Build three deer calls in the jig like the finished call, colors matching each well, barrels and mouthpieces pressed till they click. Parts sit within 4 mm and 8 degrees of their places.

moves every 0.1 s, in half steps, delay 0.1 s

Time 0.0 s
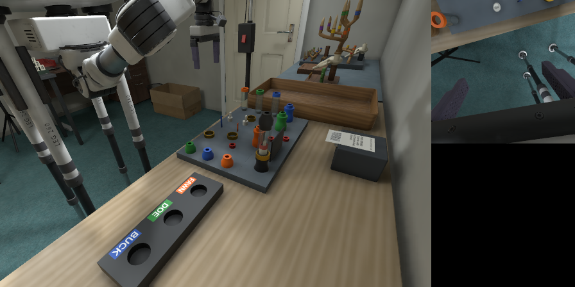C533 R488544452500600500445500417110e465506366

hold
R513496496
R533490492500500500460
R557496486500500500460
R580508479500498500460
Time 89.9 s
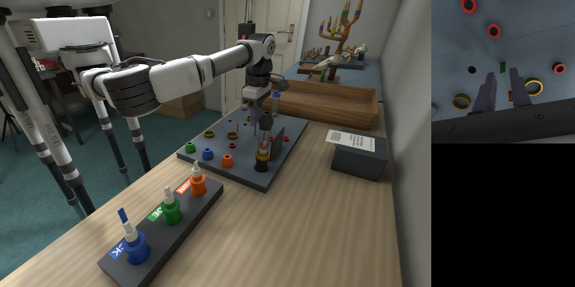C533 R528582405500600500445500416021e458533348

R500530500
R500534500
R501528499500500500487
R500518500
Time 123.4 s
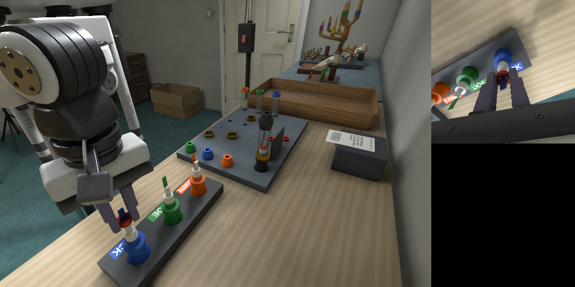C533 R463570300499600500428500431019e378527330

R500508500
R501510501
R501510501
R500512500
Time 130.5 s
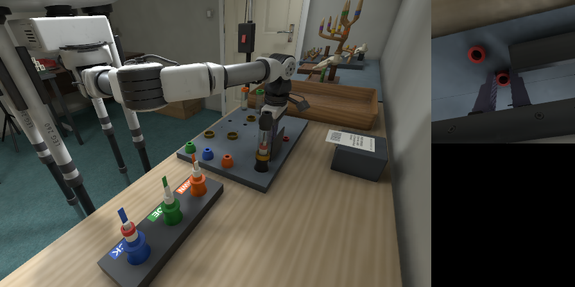C533 R541594397500600500447500415020e462532352

R484412482
R470406470
R456414454
R444428438
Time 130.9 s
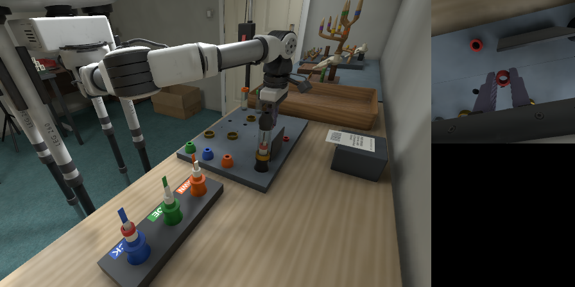C533 R538578393500600500447500415020e457524350

R434444427
R430460423e419474458
R428472420
R426480418
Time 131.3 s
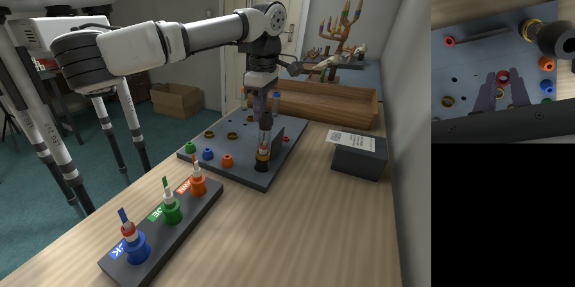C533 R525565378500600500447500415020e442517341

R425486417
R424490415
R425490417
R425492417
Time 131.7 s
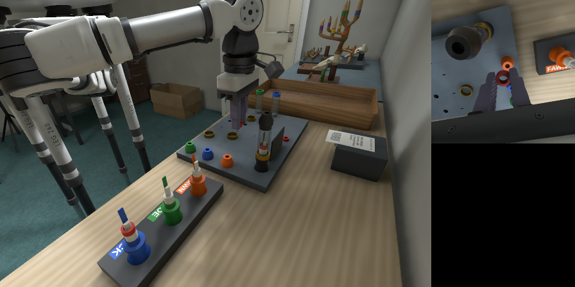C533 R509561360500600500447500415020e423517333

R425492417501500501500
R424494415
R425494417
R425496417
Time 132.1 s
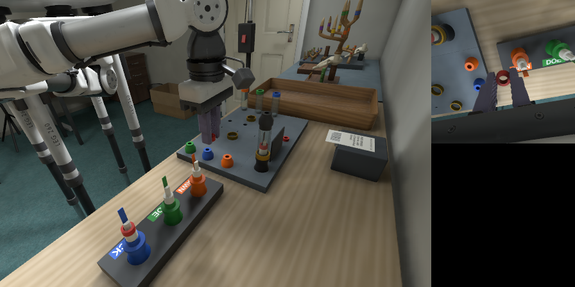C533 R493560342500600501447501415020e404519329

R428502420
R436508426
R453518445
R470524467
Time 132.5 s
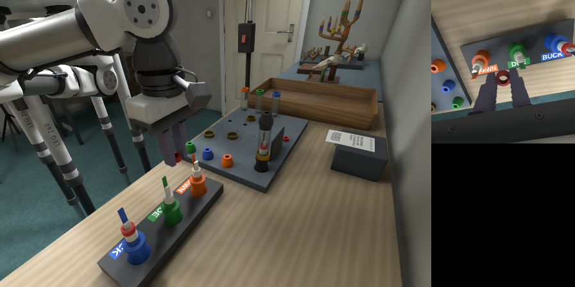C533 R478560324500600501447501415020e389522329

R488518487
hold
hold
hold
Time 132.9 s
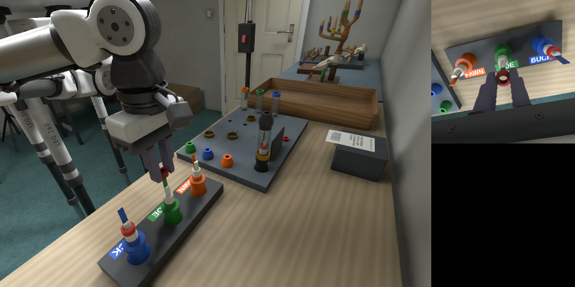C533 R474563320500600501447501415020e385524329

R500504500
R500510500
R500514500
R500514500
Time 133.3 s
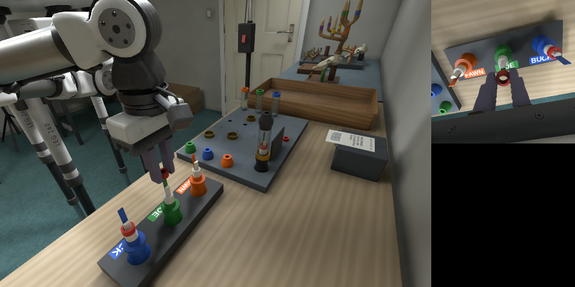C533 R474564320500600501447500415020e385524329

R501522499
R503528497
R503522497
hold
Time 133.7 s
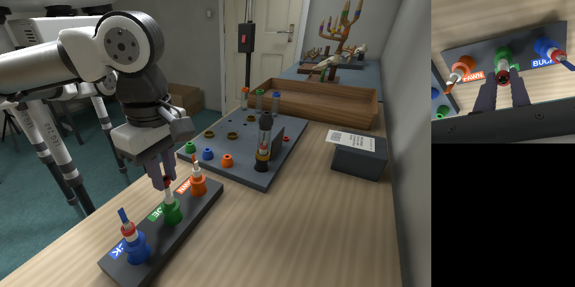C533 R474569320500600501447500415020e385527328

hold
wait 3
R500502500
R500506500
R500510500
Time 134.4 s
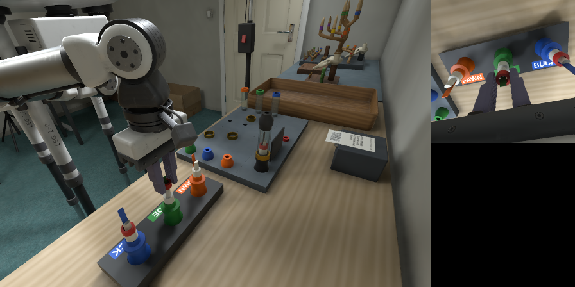C533 R475570320500600501447500415020e385527328

R500510500
R500510500
R499512501
R499512501
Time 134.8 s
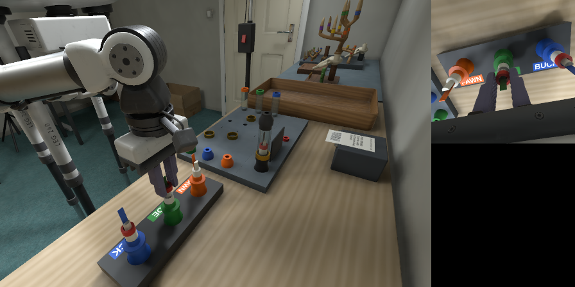C533 R475572320500600501447501415020e385528328

R500512500
R500512500
R500510500
R499508499
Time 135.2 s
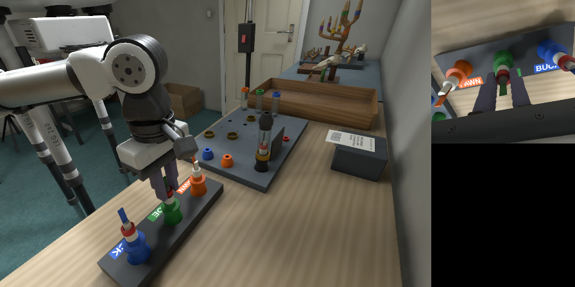C533 R474575320500600501447501415020e385530328

R500506500
hold
R500500500
hold
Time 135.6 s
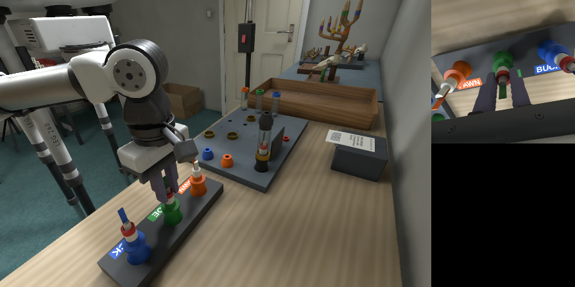C533 R474576320500600501447500415020e385530328

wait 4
R500500500500500500513
hold
hold
hold
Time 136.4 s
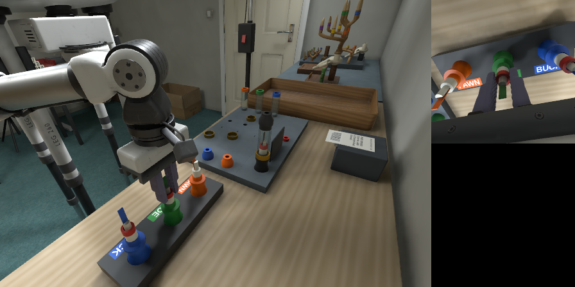C533 R474576320500600501447501415020e384530328

hold
hold
hold
hold
R500470500
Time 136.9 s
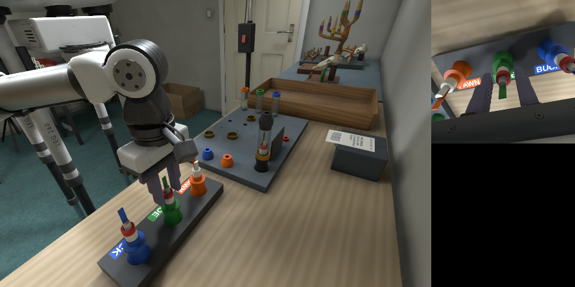C533 R474576320500600501447501415033e384530328

R501442501
R504430507
R509438516
R523456544
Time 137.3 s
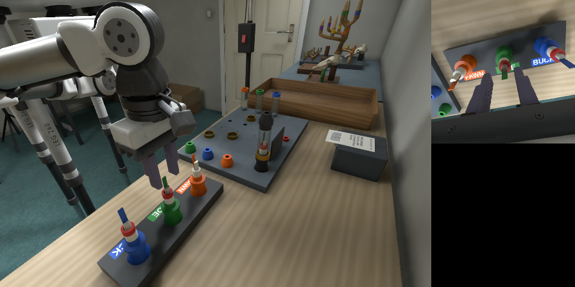C533 R475564321500600501447501415033e386525328

R539476570
R551492586
R558500591
R563504591
